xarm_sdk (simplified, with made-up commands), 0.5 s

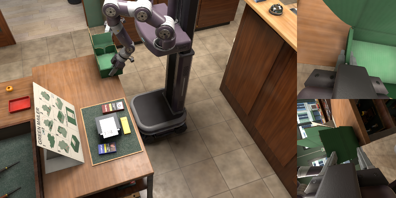R 326 -181 96, 50 79 -35, -19 -30 -94, 65. L 381 101 32, 58 -2 -81, -4 -100 0, 13. Base. Camera 559 1323 1270, -21 -59 -78, -94 33 0
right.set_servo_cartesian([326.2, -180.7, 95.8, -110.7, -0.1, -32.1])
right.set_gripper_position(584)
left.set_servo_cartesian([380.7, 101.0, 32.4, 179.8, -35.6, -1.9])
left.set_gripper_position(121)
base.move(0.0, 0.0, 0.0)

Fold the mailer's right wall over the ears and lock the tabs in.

right.set_servo_cartesian([331.1, -145.0, 100.1, -113.7, 0.3, -35.6])
right.set_gripper_position(756)
left.set_servo_cartesian([380.7, 101.2, 32.4, 180.2, -35.8, -2.3])
left.set_gripper_position(0)
base.move(0.1, 0.0, 0.0)
